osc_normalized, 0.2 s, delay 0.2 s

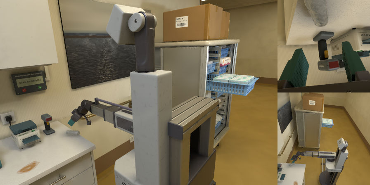R 761 82 113, 58 39 -72, -56 83 0, 56. Base. Camera -398 577 641, 66 -70 -27, -73 -68 -4

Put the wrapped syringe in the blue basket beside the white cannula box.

[0.000, -0.001, -0.085, 0.014, -0.019, 0.000, -0.18, 0.000, 0.000, 0.000]
